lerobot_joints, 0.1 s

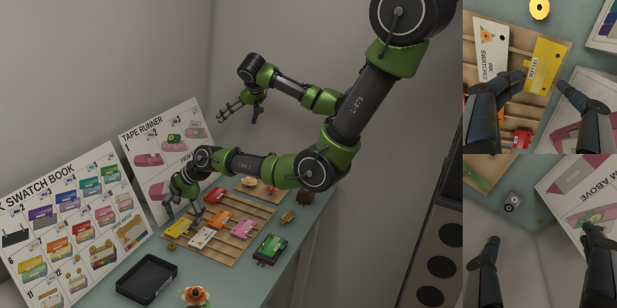R joints -2 15 89 -35 -103 -53, 617 -268 1032, 43 -4 -90, 53 82 22, 126, tips 0 -75 146, 12 74 147, -12 74 147. L joints -12 11 66 -22 -40 -147, 575 144 857, 0 0 -100, 99 17 0, 53, tips 0 35 145, 12 -35 146, -12 -35 146. Torso joints 816. Base. Camera -7 1119 1675, 37 -81 -46, -88 -46 9
{"right_j1.pos": -2.4, "right_j2.pos": 14.9, "right_j3.pos": 88.7, "right_j4.pos": -35.0, "right_j5.pos": -102.9, "right_j6.pos": -52.7, "right_grip.pos": 100, "right_thumb_x.pos": 0.0, "right_thumb_y.pos": -74.9, "right_thumb_z.pos": 145.6, "right_index_x.pos": 11.5, "right_index_y.pos": 73.7, "right_index_z.pos": 146.7, "right_middle_x.pos": -11.5, "right_middle_y.pos": 73.7, "right_middle_z.pos": 146.7, "left_j1.pos": -11.9, "left_j2.pos": 10.8, "left_j3.pos": 65.9, "left_j4.pos": -21.5, "left_j5.pos": -40.4, "left_j6.pos": -146.7, "left_grip.pos": 42, "left_thumb_x.pos": 0.0, "left_thumb_y.pos": 35.4, "left_thumb_z.pos": 145.2, "left_index_x.pos": 11.5, "left_index_y.pos": -34.6, "left_index_z.pos": 146.5, "left_middle_x.pos": -11.5, "left_middle_y.pos": -34.8, "left_middle_z.pos": 146.4, "t1.pos": 816.2, "forward.pos": 0.0, "left.pos": 0.0, "turn_left.pos": 0.0}

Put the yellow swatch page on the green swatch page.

{"right_j1.pos": -2.4, "right_j2.pos": 14.9, "right_j3.pos": 88.7, "right_j4.pos": -35.0, "right_j5.pos": -102.9, "right_j6.pos": -52.7, "right_grip.pos": 100, "right_thumb_x.pos": 0.0, "right_thumb_y.pos": -74.8, "right_thumb_z.pos": 145.6, "right_index_x.pos": 11.5, "right_index_y.pos": 73.6, "right_index_z.pos": 146.8, "right_middle_x.pos": -11.5, "right_middle_y.pos": 73.6, "right_middle_z.pos": 146.8, "left_j1.pos": -11.9, "left_j2.pos": 11.3, "left_j3.pos": 63.7, "left_j4.pos": -22.2, "left_j5.pos": -38.9, "left_j6.pos": -145.8, "left_grip.pos": 42, "left_thumb_x.pos": 0.0, "left_thumb_y.pos": 34.8, "left_thumb_z.pos": 145.2, "left_index_x.pos": 11.5, "left_index_y.pos": -34.9, "left_index_z.pos": 146.5, "left_middle_x.pos": -11.5, "left_middle_y.pos": -35.3, "left_middle_z.pos": 146.5, "t1.pos": 816.2, "forward.pos": -0.1, "left.pos": 0.2, "turn_left.pos": 0.0}
